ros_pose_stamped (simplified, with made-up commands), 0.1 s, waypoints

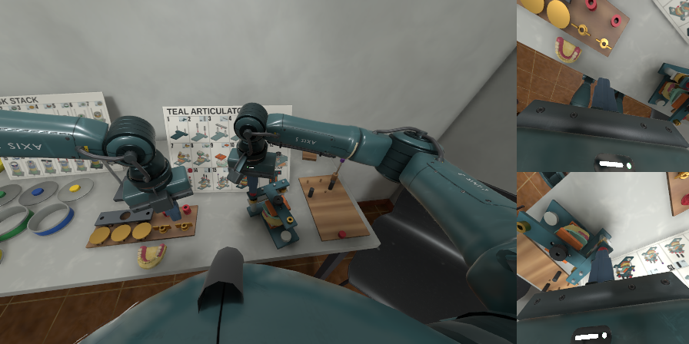R 438 -42 126, 1 1 -100, 30 95 1, 0. L 363 147 153, 0 0 -100, 27 -96 0, 0. Base. Head -8 46. Camera 105 -11 535, 69 -10 -72, -14 -99 0
right_pose: {position: {x: 0.4383, y: -0.0421, z: 0.1262}, orientation: {x: 0.154, y: 0.988, z: 0.004, w: 0.006}}
right_gripper: {position: 0.0000}
left_pose: {position: {x: 0.3627, y: 0.1473, z: 0.1532}, orientation: {x: -0.991, y: -0.136, z: 0.000, w: 0.002}}
left_gripper: {position: 0.0000}
base: {forward: 0.0000, left: 0.0000, turn_left: 0.000}
head: {pan: -0.138, tilt: 0.804}

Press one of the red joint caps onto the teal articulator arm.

right_pose: {position: {x: 0.4383, y: -0.0431, z: 0.1312}, orientation: {x: 0.159, y: 0.987, z: 0.001, w: -0.001}}
right_gripper: {position: 0.0002}
left_pose: {position: {x: 0.3644, y: 0.1469, z: 0.1531}, orientation: {x: -0.991, y: -0.136, z: 0.002, w: 0.002}}
base: {forward: -0.0002, left: 0.0003, turn_left: -0.001}
head: {pan: -0.127, tilt: 0.803}
